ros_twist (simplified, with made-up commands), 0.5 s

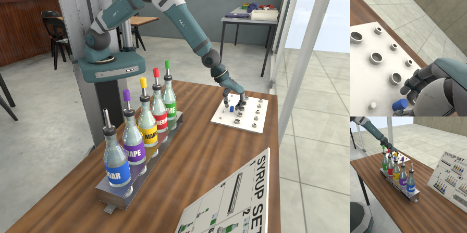R 531 446 38, -1 0 -100, 74 67 -1, 27, tips 15 26 124, 23 67 125, 6 68 126. Base. Camera 1135 -167 506, -74 40 -54, 47 88 -1

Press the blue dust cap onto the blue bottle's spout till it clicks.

twist: {linear: {x: 0.000, y: 0.000, z: -0.003}, angular: {x: 0.00, y: 0.00, z: 0.00}}
gripper: {position: 0.016}
thumb: {thumb_x: 0.002, thumb_y: 0.012, thumb_z: 0.000}
index: {index_x: 0.000, index_y: -0.010, index_z: 0.000}
middle: {middle_x: 0.000, middle_y: -0.012, middle_z: -0.002}
cmd_vel: {linear: {x: 0.000, y: 0.000}, angular: {z: 0.000}}
